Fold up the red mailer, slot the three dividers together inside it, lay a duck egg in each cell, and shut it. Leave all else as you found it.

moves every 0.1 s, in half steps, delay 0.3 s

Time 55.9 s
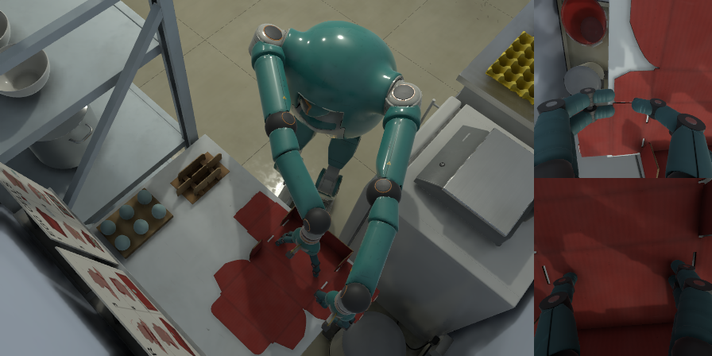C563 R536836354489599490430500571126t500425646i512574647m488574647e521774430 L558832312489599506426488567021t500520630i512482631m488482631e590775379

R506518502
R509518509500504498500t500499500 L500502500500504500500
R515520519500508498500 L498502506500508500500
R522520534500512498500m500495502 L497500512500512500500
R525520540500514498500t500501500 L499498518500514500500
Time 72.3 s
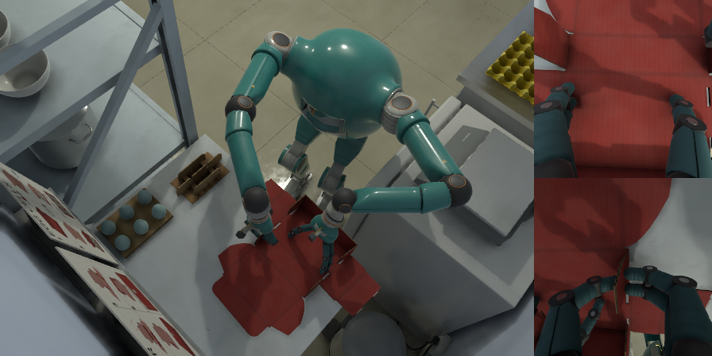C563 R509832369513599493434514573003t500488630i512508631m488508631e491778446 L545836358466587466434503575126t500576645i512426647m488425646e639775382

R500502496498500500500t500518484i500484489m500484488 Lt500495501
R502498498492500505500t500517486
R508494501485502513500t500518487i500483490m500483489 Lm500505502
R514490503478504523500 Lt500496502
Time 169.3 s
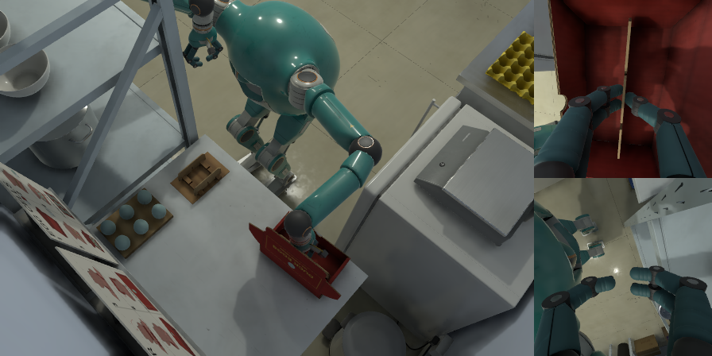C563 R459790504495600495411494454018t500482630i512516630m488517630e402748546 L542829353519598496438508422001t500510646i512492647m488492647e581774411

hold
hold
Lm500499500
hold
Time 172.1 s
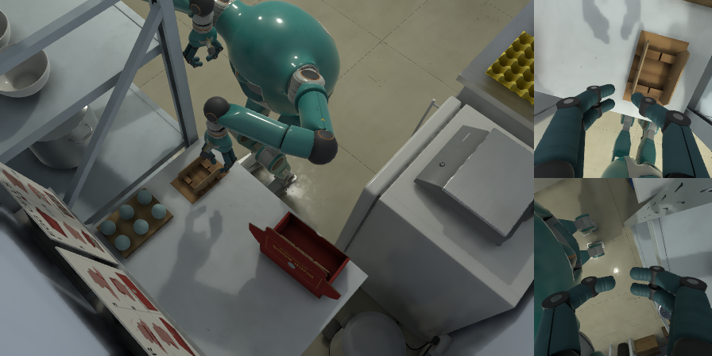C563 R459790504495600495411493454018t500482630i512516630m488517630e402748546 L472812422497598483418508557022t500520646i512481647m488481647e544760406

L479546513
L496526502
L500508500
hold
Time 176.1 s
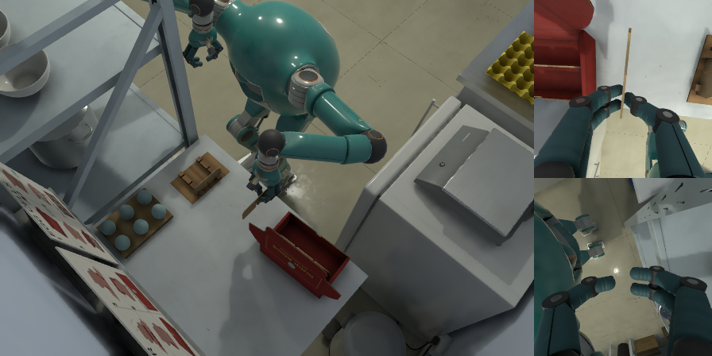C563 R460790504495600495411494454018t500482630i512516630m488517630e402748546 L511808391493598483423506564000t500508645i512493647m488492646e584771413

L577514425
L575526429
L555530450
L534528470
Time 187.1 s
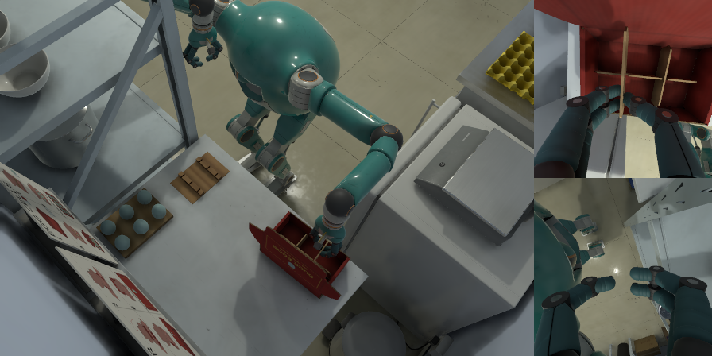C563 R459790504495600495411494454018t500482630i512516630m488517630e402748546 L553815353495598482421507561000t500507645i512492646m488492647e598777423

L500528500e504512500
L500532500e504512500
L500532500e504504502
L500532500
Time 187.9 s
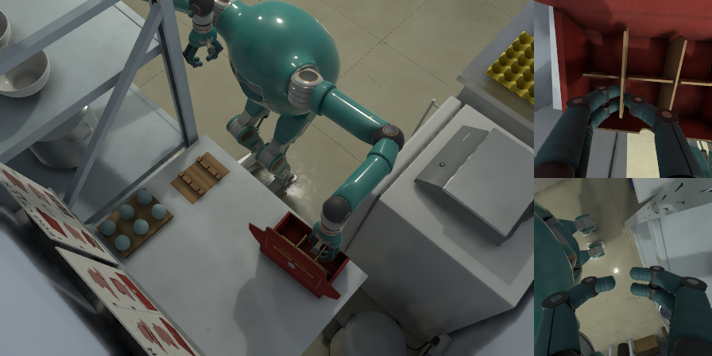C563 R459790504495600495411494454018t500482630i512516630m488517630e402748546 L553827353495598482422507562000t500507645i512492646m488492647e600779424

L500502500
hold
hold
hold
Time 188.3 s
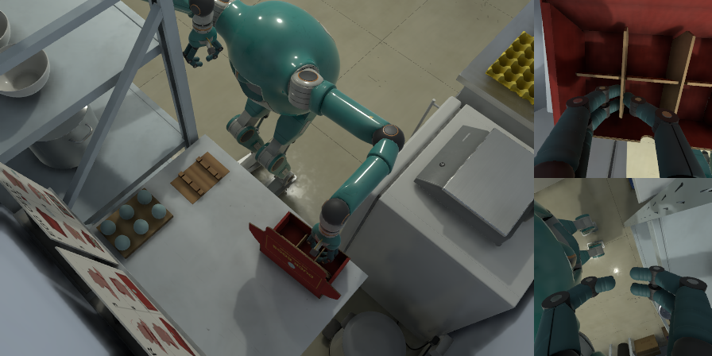C563 R459790504495600495411494454018t500482630i512516630m488517630e402748546 L553830353495598482422507562000t500507645i512492646m488492647e600779424

hold
Lt500494497i500505498m500506498
L500500500t500499500i500501500m500501500
Lt500501500i500498500m500498500
Lt500502500i500497500m500497500
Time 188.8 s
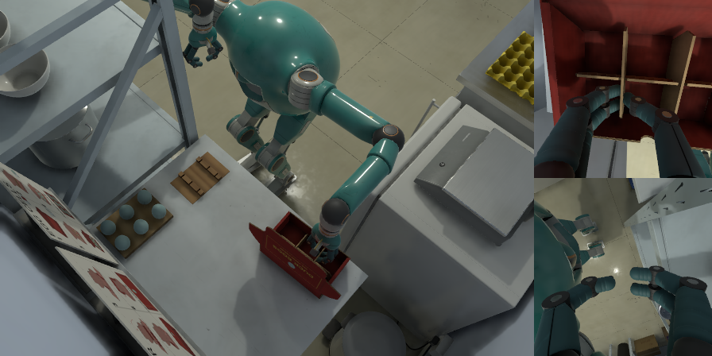C563 R459790504495600495411494454018t500482630i512516630m488517630e402748546 L553830353495598482422507562000t500507645i512492646m488492647e600779424

Lt500503500i500496500m500496500
Lt500507500i500494500m500494500
Li500496500m500496500
Li500498500
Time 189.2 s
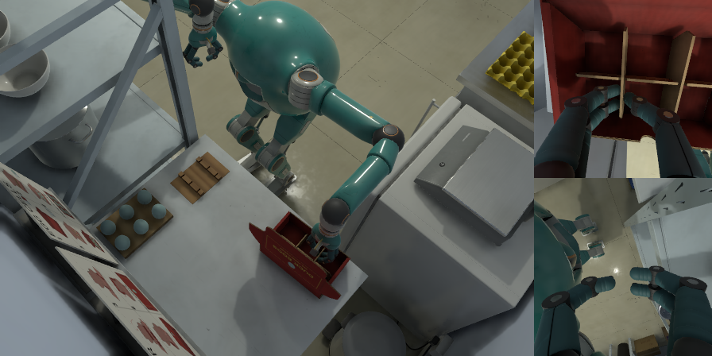C563 R459790504495600495411494454018t500482630i512516630m488517630e402748546 L553830353495598482422507562003t500509646i512489647m488490647e600779424

hold
hold
hold
hold
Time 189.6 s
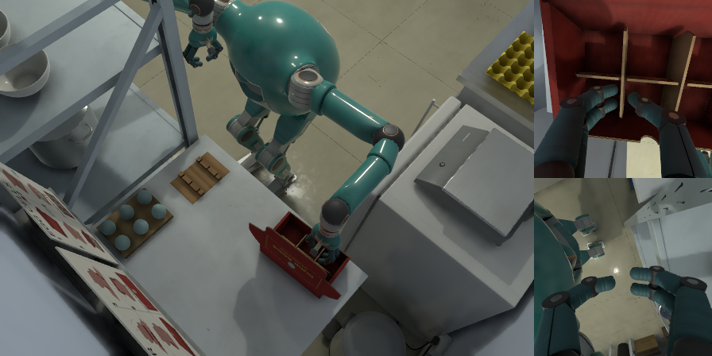C563 R459790504495600495411494454018t500482630i512516630m488517630e402748546 L553830353495598482422507562013t500515646i512485647m488485647e600779424

L502478502t500508500i500492500m500492500
L502454506t500516500i500484500m500484500
L499430520t500520500i500480500m500480500
L488416535500502502500
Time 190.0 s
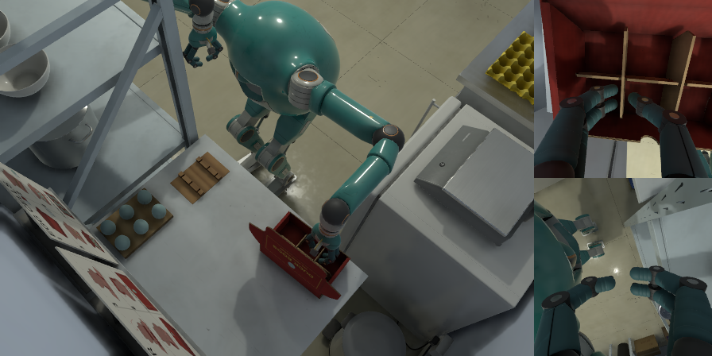C563 R459790504495600495411494454018t500482630i512516630m488517630e402748546 L553830354495598482422507562014t500516646i512485647m488485647e600779424

L454430557497510508500i500492500e508506507
L421456575495516516500e511514509
L402478582495520522500e511514509
L396492581494520524500e508510507
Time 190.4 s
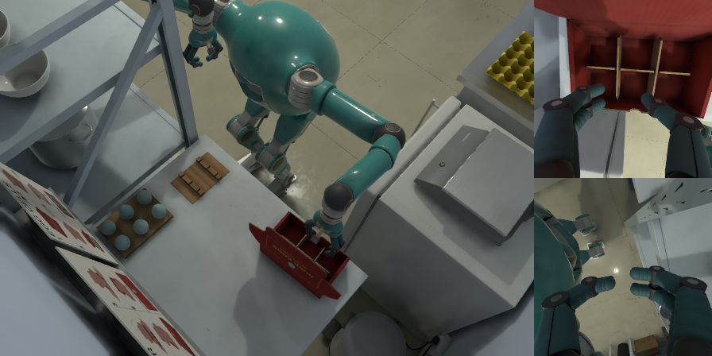C563 R459790504495600495411494454018t500482630i512516630m488517630e402748546 L550814359493598481422506563053t500536646i512466647m488466647e600778425

L391498579492520524500e500504500
L385498573492520524500e493500491
L380498562492520524500e481492481
L376502550490520523500e468486472
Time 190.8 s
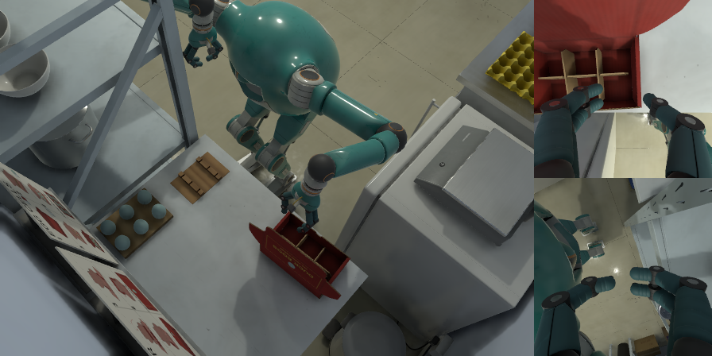C563 R459790504495600495411494454018t500482630i512516630m488517630e402748546 L529810376475594478432499573056t500537646i512464647m488464647e603781427

L371502538488520523500
L368504525488518525500
L367504515488518525500
L365506507486518523500
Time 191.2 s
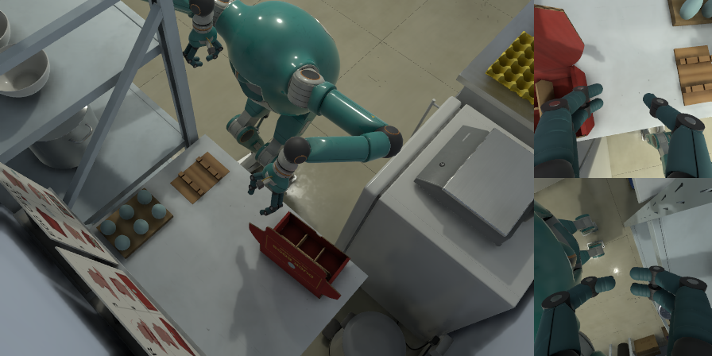C563 R460790504495600495411493454018t500482630i512516630m488517630e402748546 L503809389457587477444494583056t500537646i512464647m488464647e599779423

L364506497486518523500
L364508491484516523500
L364508489484516523500
L364510489484516523500e402490467
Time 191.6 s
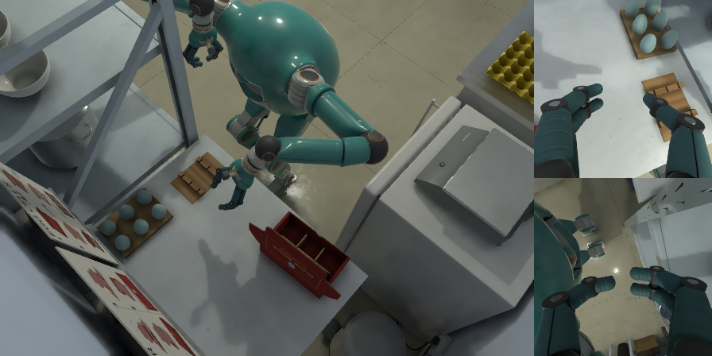C563 R460790504495600495411493454018t500482630i512516630m488517630e402748546 L473810392440576476456494590056t500537646i512464647m488464647e585773414

L369522487487512521500e398494473
L376532490489508517500e397506477
L416546492493504510500e423514485
L460546495496502504500
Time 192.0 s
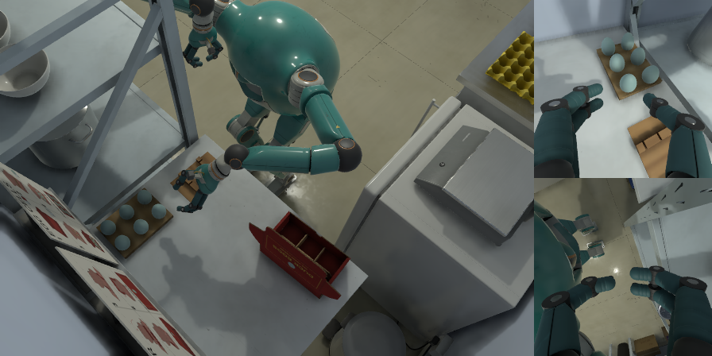C563 R459790504495600495411493454018t500482630i512516630m488517630e402748546 L444811391426563477468498595056t500537646i512464647m488464647e565770406

L488530495
hold
hold
hold
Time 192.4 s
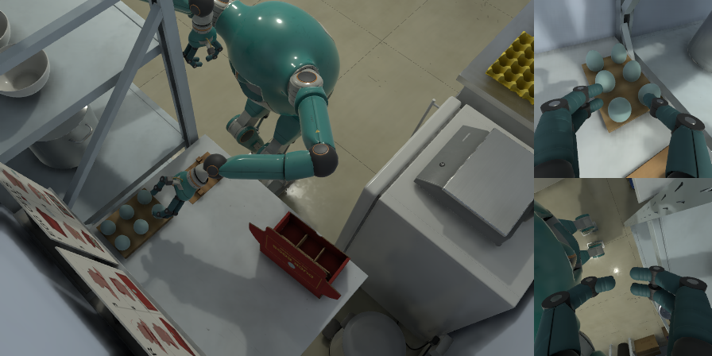C563 R459790504495600495411494454018t500482630i512516630m488517630e402748546 L429820390422558477471500596056t500537646i512464647m488464647e549772402

hold
hold
L500502498
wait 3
L500518498t500494500i500505500m500505500
L500536498
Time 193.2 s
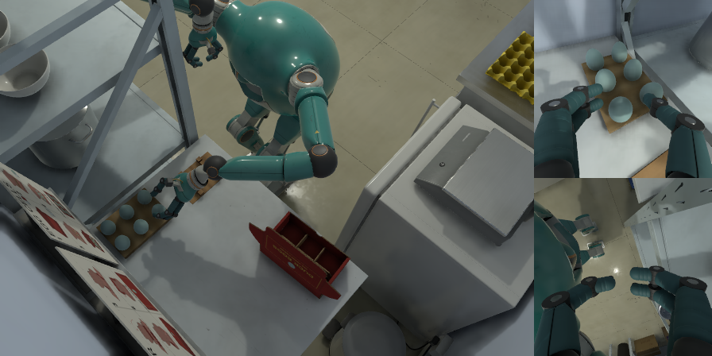C563 R459790504495600495411494454018t500482630i512516630m488517630e402748546 L429821389422557476471500596056t500537646i512464647m488464647e548772402

L500544498i500505500m500505500
L500540500t500494500i500505500m500506500
L500530500t500494500i500505500m500506500
L500520500t500494500i500505500m500506500
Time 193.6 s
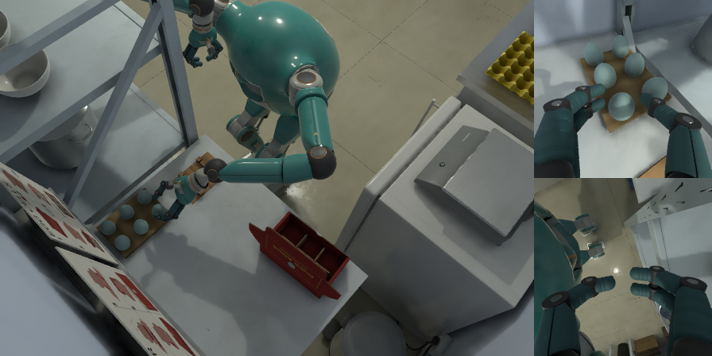C563 R459790504495600495411494454018t500482630i512516630m488517630e402748546 L429826389422558476471500596048t500533646i512468647m488468647e548774402

Lt500494500i500505500m500501500
Lt500499500i500505500
L500504500t500500499i500506500m500501499
Lt500494498i500503499m500506498
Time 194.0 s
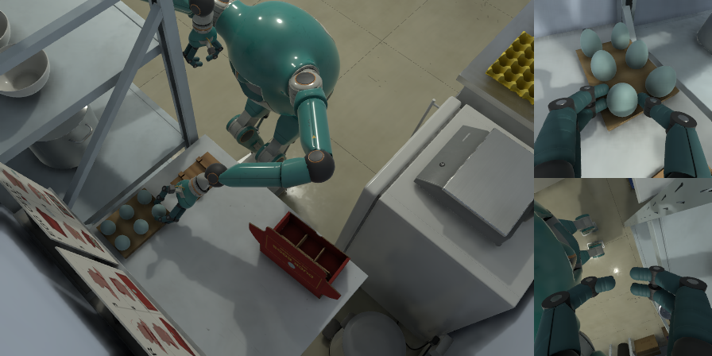C563 R460790504495600495411494454018t500482630i512516630m488517630e402748546 L429831389421557476471500596038t500527646i512473647m488472647e547777401

Lt500489497i500505498m500508498
Lt500485496i500507497m500510498
Lt500487496i500508498
Lm500511498
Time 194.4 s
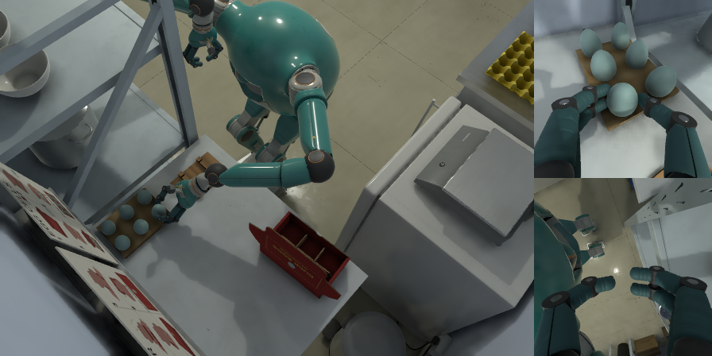C563 R459790504495600495411494454018t500482630i512516630m488517630e402748546 L429831389421557476471500596036t500527646i512475647m488472647e547777401

Li500508498
L500500500
L500494500
L500478500
L502458498500498500500
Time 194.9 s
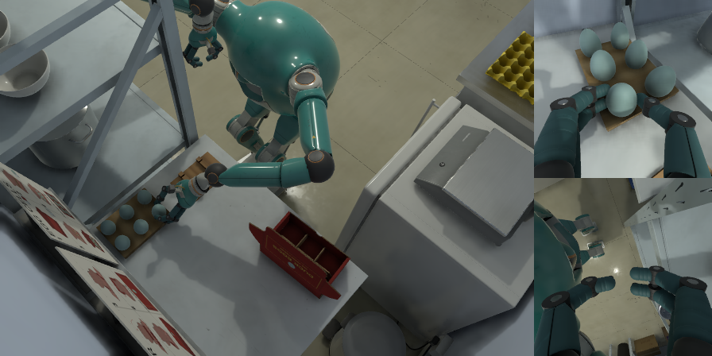C563 R459790504495600495411494454018t500482630i512516630m488517630e402748546 L429831389421557476471500596035t500525645i512475647m488472647e547778401

L514432501504496500500e519468509
L530416504510490501500e537464512
L562424506532468504500e559470516
L594450508552446505500
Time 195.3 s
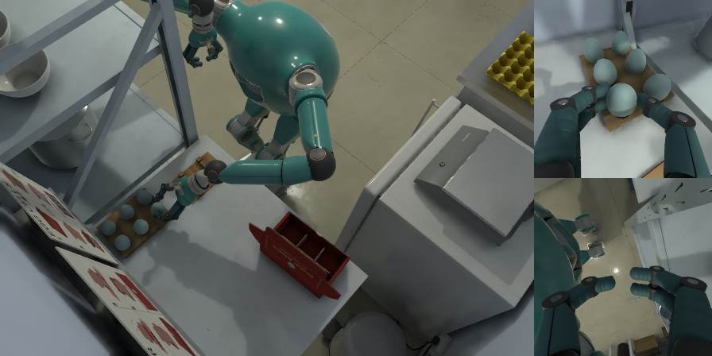C563 R459790504495600495411494454018t500482630i512516630m488517630e402748546 L429825389422558476470500595035t500525645i512475647m488472647e548776401

L612474509560434508500
L616488510559430510500
L616494510557426512500
L618496510553424514500
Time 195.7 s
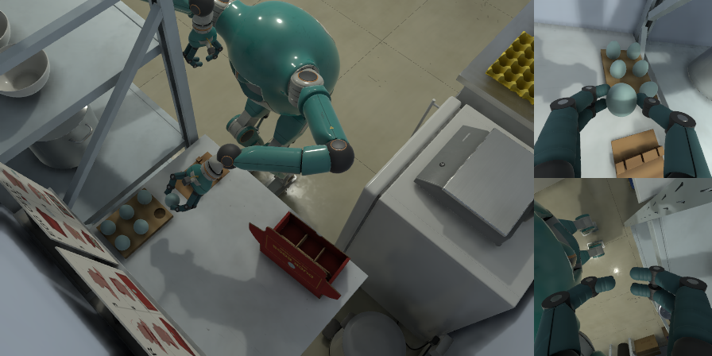C563 R459790504495600495411494454018t500482630i512516630m488517630e402748546 L445811390428563471445474579035t500525645i512475647m488472647e560770405

L618496506551424517500
L620496504549422519500
L618498498545420519500
L617498490543420521500e571530547
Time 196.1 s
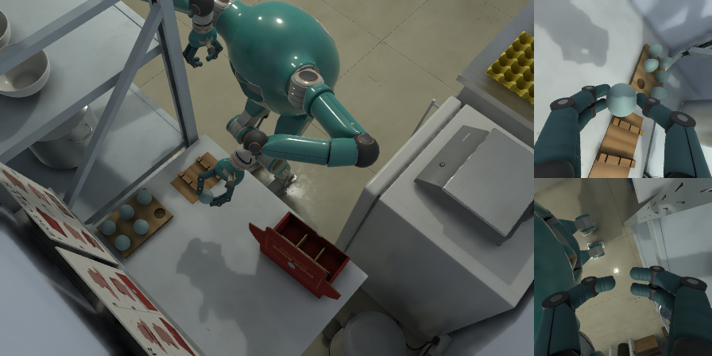C563 R459790504495600495411494454018t500482630i512516630m488517630e402748546 L471810392440570462420445523035t500525645i512475647m488472647e578771410

L618500480541418523500e567536549
L616500474536416524500e561534550
L613500465530416526500e555528552
L609498457528416526500e543524545
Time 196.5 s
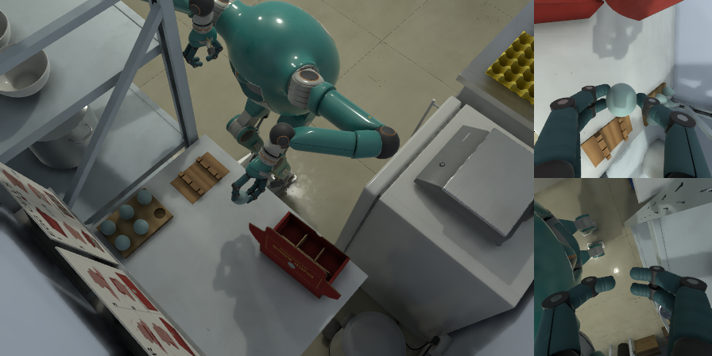C563 R459790504495600495411494454018t500482630i512516630m488517630e402748546 L496809391454576454436436458035t500525645i512475647m488472647e595776420

L606496447524416528500e534522538
L602498441522414530500
L598496436518414531500
L597496434514414531500e513504519
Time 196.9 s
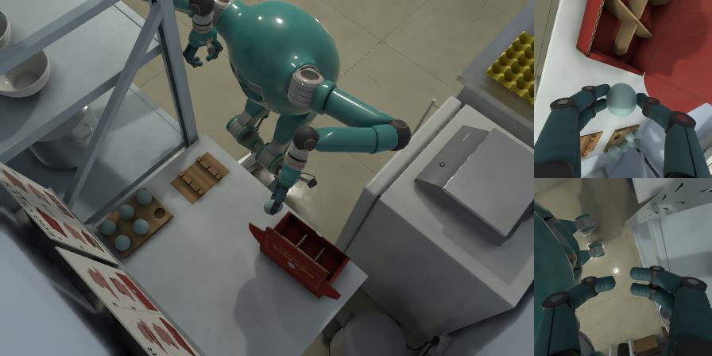C563 R460790504495600495411494454018t500482630i512516630m488517630e402748546 L521809383469580448488443419035t500525645i512475647m488472647e607783431

L597496432510414533500e509508513
L597498432506420532500e505504510
L595504428503448520500e507508511
L591512424499478508500e505508508
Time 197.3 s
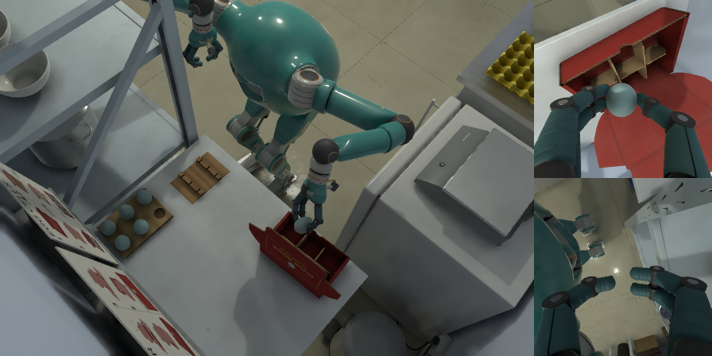C563 R459790504495600495411494454018t500482630i512516630m488517630e402748546 L543809368485581444553458426035t500525645i512475647m488472647e612785437

L558524438498494502500e502504502
L521530457
L499518478
hold
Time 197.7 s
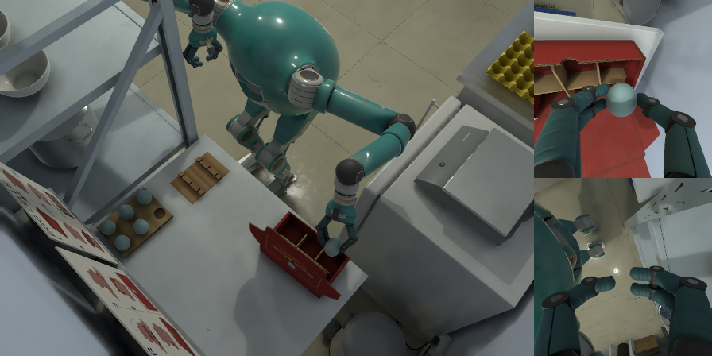C563 R460790504495600495411494454018t500482630i512516630m488517630e402748546 L563810353493581442579469447035t500525645i512475647m488472647e613787439

hold
hold
hold
hold
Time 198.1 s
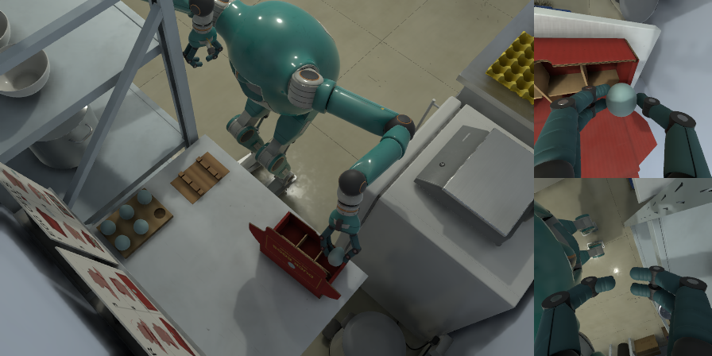C563 R459790504495600495411494454018t500482630i512516630m488517630e402748546 L564814349494581441579468447035t500525645i512475647m488472647e613787439

L498500502
hold
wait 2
L498514502506498494500
L496528504513498489500
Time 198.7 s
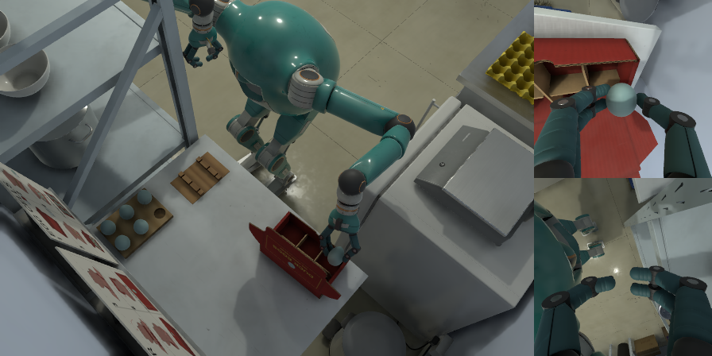C563 R459790504495600495411494454018t500482630i512516630m488517630e402748546 L563814349494581441579468447035t500525645i512475647m488472647e613787439

L496536502
L498538500
L502532502
L502520502
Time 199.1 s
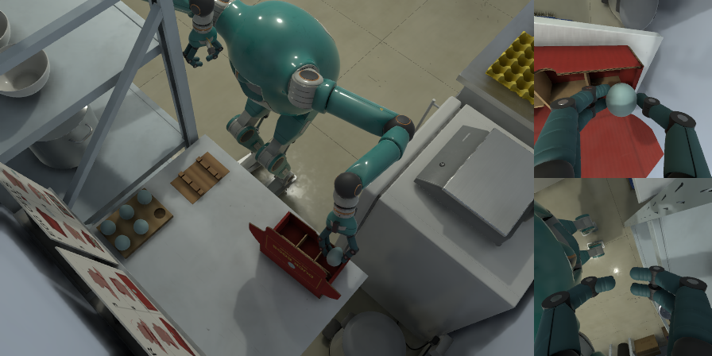C563 R459790504495600495411494454018t500482630i512516630m488517630e402748546 L563818349498584446577467446035t500525645i512475647m488472647e611785437

L500510500
hold
hold
hold
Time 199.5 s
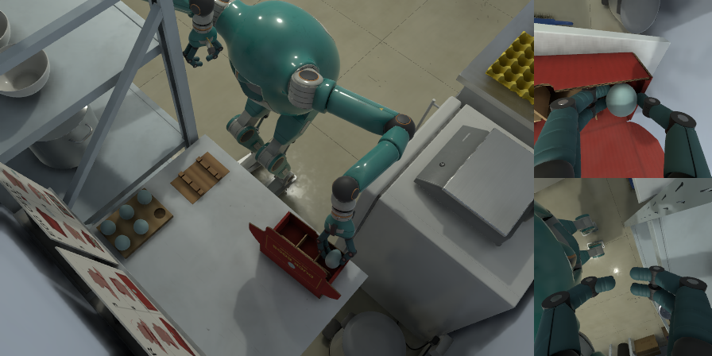C563 R459790504495600495411493454018t500482630i512516630m488517630e402748546 L563823349498584445577466446035t500525645i512475647m488472647e612785438

hold
Lt500492498i500506498m500508498
Lt500498500i500502500m500502500
Lt500501500i500499500m500499500
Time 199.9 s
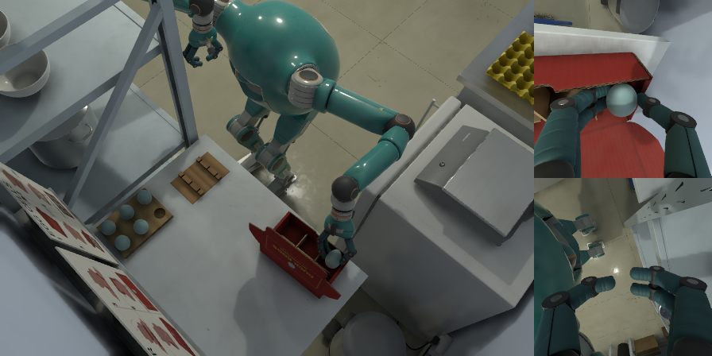C563 R459790504495600495411494454018t500482630i512516630m488517630e402748546 L563823349499583445577466446035t500526645i512475646m488472647e612785438

Lt500502500i500497500m500498500
Lt500502500i500497500m500497500
hold
Lt500502500m500501500
